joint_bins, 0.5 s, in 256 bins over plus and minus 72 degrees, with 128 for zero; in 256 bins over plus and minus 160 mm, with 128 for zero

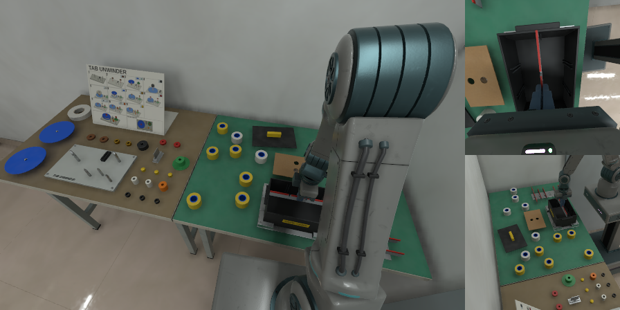R joints -17 23 -21 137 22 23 71, 398 -9 919, 0 0 -100, -100 5 0, 2. Torso joints 563. Base. Camera 0 163 1570, 64 11 -76, 17 -99 0

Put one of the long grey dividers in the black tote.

135 136 136 129 135 119 122 0 128 128 128 128
